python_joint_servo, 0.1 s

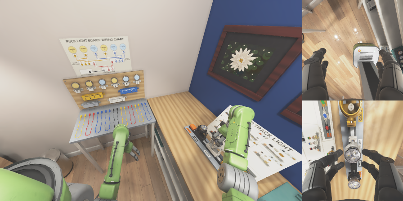R joints 17 16 51 49 113 156 -26, 566 -348 176, 0 0 -100, -53 85 0, 46, tips 19 -31 147, 18 31 147, -18 31 147, -18 -31 147. L joints 8 -27 49 94 67 -156 149, 391 243 78, 0 0 -100, 0 -100 0, 126, tips 18 74 147, 18 -74 147, -18 -74 147, -18 74 147. Torso joints 775. Base. Camera 118 18 794, 77 17 -62, 22 -98 0
right.servo_j([0.300, 0.282, 0.888, 0.855, 1.974, 2.720, -0.455])
right.gripper.move(0.046)
right.move_thumb(0.019, -0.031, 0.147)
right.move_index(0.018, 0.031, 0.147)
right.move_middle(-0.018, 0.031, 0.147)
right.move_ring(-0.018, -0.031, 0.147)
left.servo_j([0.146, -0.465, 0.852, 1.639, 1.171, -2.727, 2.593])
left.gripper.move(0.126)
left.move_thumb(0.018, 0.074, 0.147)
left.move_index(0.018, -0.074, 0.147)
left.move_middle(-0.018, -0.074, 0.147)
left.move_ring(-0.018, 0.074, 0.147)
torso.move(0.775)
base.move(0.000, 0.000, 0.000)

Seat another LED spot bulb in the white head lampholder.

right.servo_j([0.300, 0.282, 0.900, 0.844, 1.967, 2.728, -0.463])
right.move_thumb(0.019, -0.032, 0.147)
right.move_middle(-0.018, 0.031, 0.146)
right.move_ring(-0.018, -0.032, 0.147)
